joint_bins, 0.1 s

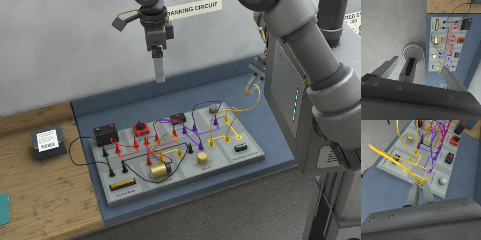R joints -2 94 -128 124 72 10 10, 88 -483 185, 62 26 -74, 69 -64 35, 13. L joints 153 -16 -129 81 -31 67 -157, 450 -80 590, 0 0 -100, 0 -100 0, 110. Torso joints 933. Base. Camera 470 828 1135, -6 -78 -63, -99 12 -5

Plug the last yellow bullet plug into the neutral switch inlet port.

131 122 133 137 120 116 132 0 128 128 128 128 128 128 128 255 128 128 128 128
